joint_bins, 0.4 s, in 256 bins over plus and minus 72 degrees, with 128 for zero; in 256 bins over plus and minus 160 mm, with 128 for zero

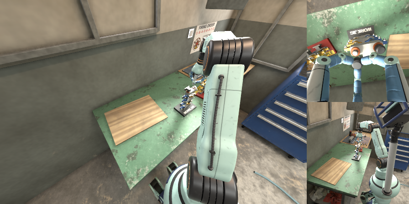R joints 53 31 72 8 73 -105, 347 -454 259, 0 1 -100, 64 77 1, 20, tips 0 -20 132, 16 8 132, -15 8 131. Torso joints 241. Base. Head -37 47. Camera 38 162 709, 55 -42 -73, -61 -80 0

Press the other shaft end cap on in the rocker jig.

127 128 136 123 117 130 10 128 128 128 128 128 128 127 128 129 128 128 128 128 128 128
